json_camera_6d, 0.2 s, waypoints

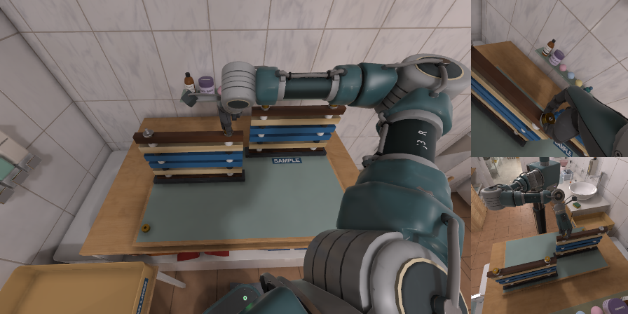R -30 -91 568, 0 64 77, -19 -75 63, 16, tips 9 31 123, 21 58 125, 8 65 125, -10 40 62, -21 40 55. Base. Head -32 50. Camera 1519, 0 -65 -76
{"arm": {"position": [-0.030, -0.091, 0.568], "rotation": [-0.981, 0.145, -0.127, -0.193, -0.754, 0.628], "gripper": 0.016, "thumb": [0.009, 0.031, 0.123], "index": [0.021, 0.058, 0.125], "middle": [0.008, 0.065, 0.125], "ring": [-0.010, 0.040, 0.062], "little": [-0.021, 0.040, 0.055]}, "base": [0.000, 0.000, 0.000], "head": [-0.559, 0.865]}

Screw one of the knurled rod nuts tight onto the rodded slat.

{"arm": {"position": [-0.029, -0.092, 0.569], "rotation": [-0.975, -0.168, 0.145, 0.222, -0.748, 0.626], "gripper": 0.001, "thumb": [0.021, 0.069, 0.105], "index": [0.020, 0.039, 0.116], "middle": [0.005, 0.043, 0.115], "ring": [-0.010, 0.041, 0.059], "little": [-0.021, 0.040, 0.053]}, "base": [0.000, 0.000, 0.000], "head": [-0.553, 0.867]}
